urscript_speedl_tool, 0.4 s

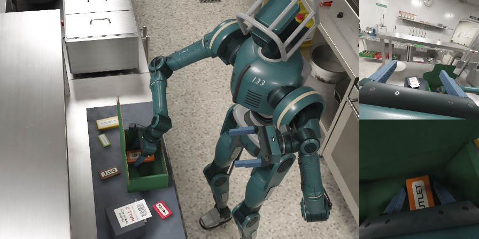R -98 1491 1146, -49 87 -9, -20 -1 98, 72. L 222 1047 846, -99 13 -5, -5 3 100, 110. Base. Camera 1525, 4 74 67, 100 -5 0

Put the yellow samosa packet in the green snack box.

speedl(in_tool([0.030, 0.001, -0.060, 0.01, 0.02, 0.01]), a=5) # right
rq_move(87) # right
speedl(in_tool([0.000, 0.000, 0.000, 0.00, 0.00, 0.00]), a=5) # left
rq_move(0) # left
set_base([0.000, 0.000, 0.000])
